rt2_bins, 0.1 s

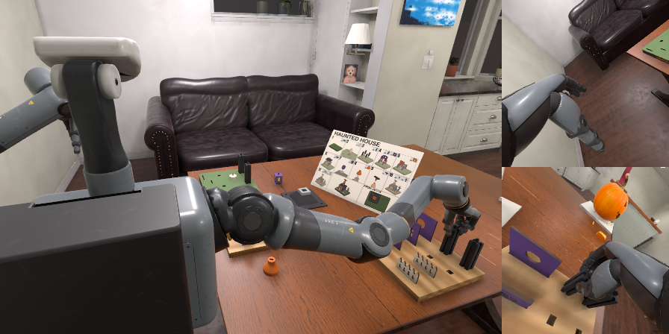R 116 -946 112, 0 -5 -100, 3 -100 5, 19, tips 17 29 123, 25 65 124, 6 65 124, -13 40 60. L 583 167 372, 0 0 -100, -100 0 0, 96, tips 17 13 122, 29 -106 123, 6 -107 125, -18 -107 121. Base. Camera -373 -86 673, 86 -29 -42, -31 -95 1

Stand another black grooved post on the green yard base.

0 128 128 133 128 128 128 244 128 128 128 128 128 128 128 128 128 128 128 128 128 128 128 128 128 128 0 128 128 128 128 128 128 128 128 128 128 128 128 128 128 128
